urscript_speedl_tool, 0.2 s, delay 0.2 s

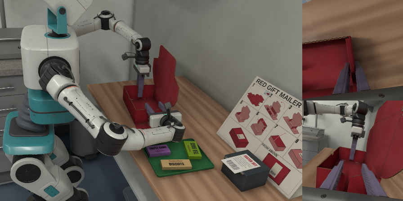R 78 670 1263, -31 10 95, 95 -4 31, 52. L 12 718 1468, 2 100 -2, -29 2 96, 15. Base. Camera 748, 5 45 89, 100 -10 0

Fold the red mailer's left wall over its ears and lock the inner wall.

speedl(in_tool([0.048, 0.001, -0.006, 0.00, 0.00, 0.00]), a=5) # right
rq_move(145) # right
speedl(in_tool([0.001, 0.003, -0.004, 0.02, 0.01, 0.00]), a=5) # left
rq_move(245) # left
set_base([0.000, 0.000, 0.00])
